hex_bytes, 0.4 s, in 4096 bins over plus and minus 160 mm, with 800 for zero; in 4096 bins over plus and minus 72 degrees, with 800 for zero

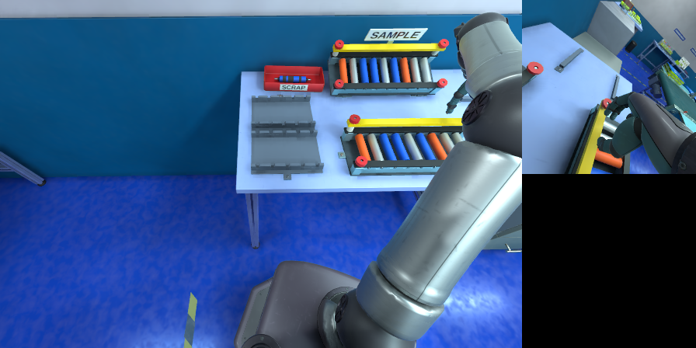R 567 457 500, 0 100 0, 100 0 -8, 42, tips 15 18 124, 24 75 125, 6 75 125, -10 40 66, -22 39 59. Base. Camera 574, 0 85 53, 100 0 0

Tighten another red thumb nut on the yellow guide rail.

7E342C7EF7FD7FE6478FB800800800800800800800800800800800800800800800800800800
